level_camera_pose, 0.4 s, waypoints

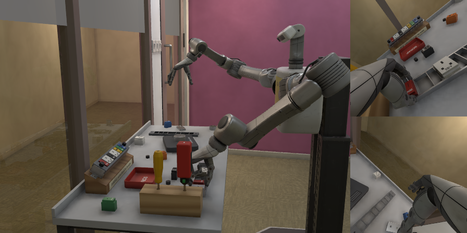R 30 231 2003, 0 100 0, -100 0 0, 104, tips 9 -10 133, 25 112 135, 7 113 135, -11 113 131. L 76 486 1161, -1 100 -1, 99 1 -15, 40, tips 14 -22 134, 25 -78 135, 7 -79 135, -11 -47 60. Base. Camera 1325, 0 21 98, 100 2 0
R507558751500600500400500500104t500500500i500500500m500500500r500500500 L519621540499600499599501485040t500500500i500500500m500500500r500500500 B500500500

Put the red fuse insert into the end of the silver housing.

L519622540499600499599501486043t500502500i500499500m500499500r500501500
